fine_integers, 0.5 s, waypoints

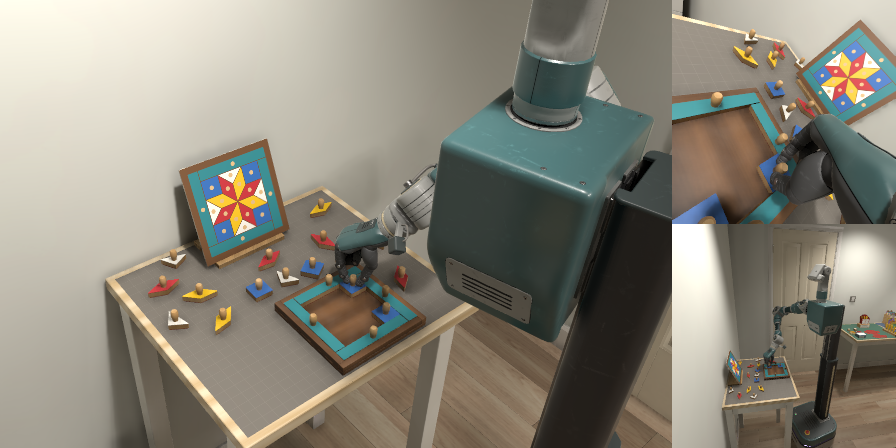R 385 -157 39, 3 4 -100, 94 33 4, 3, tips 15 33 124, 16 56 126, 7 45 65, -10 42 57, -22 41 52. Camera -163 673 923, 46 -65 -61, -80 -60 3
38467,-15701,3928,18180,25577,741,291,1492,3257,12411,1592,5641,12586,659,4455,6466,-990,4230,5741,-2186,4137,5211

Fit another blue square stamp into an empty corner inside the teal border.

38559,-15842,3525,18181,25572,751,539,1520,3039,12441,1592,5744,12586,656,4458,6458,-1018,4168,5775,-2155,4139,5201
